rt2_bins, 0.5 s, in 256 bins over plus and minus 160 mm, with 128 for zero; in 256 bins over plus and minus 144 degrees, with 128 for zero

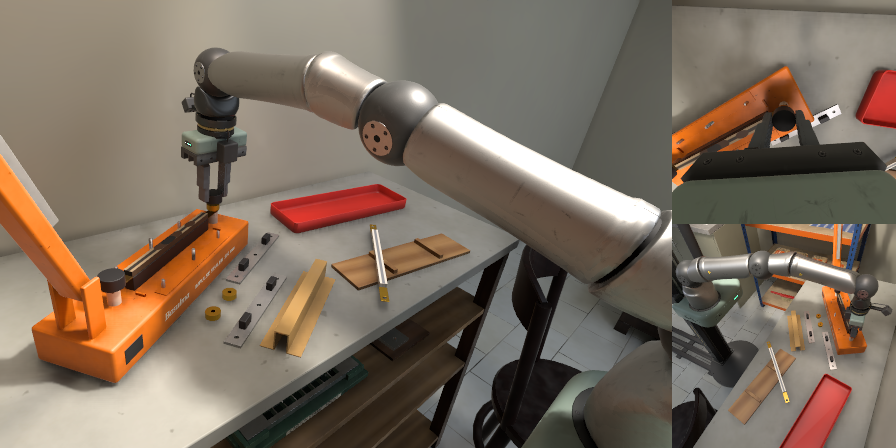R 778 93 124, 6 0 -100, 12 -99 0, 32. Base. Camera 107 484 465, 59 -67 -45, -70 -71 13

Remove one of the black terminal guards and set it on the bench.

0 117 119 136 128 129 118 203 128 128 128
